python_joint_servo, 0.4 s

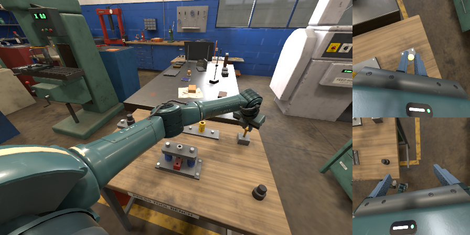R joints 73 72 -47 125 -91 93 28, 418 -280 243, 40 16 -90, 38 -92 0, 110. L joints 79 2 -74 46 -121 66 25, 689 -1 93, 47 -16 -87, -33 -94 0, 17. Torso joints 404. Base. Camera 105 44 489, 71 41 -57, 50 -86 0
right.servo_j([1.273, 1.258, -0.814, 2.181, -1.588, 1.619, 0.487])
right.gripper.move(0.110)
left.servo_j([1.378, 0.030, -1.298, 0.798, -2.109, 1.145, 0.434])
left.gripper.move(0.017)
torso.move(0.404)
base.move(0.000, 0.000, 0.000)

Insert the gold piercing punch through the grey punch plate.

left.servo_j([1.433, 0.046, -1.280, 0.836, -2.083, 1.210, 0.440])
left.gripper.move(0.009)
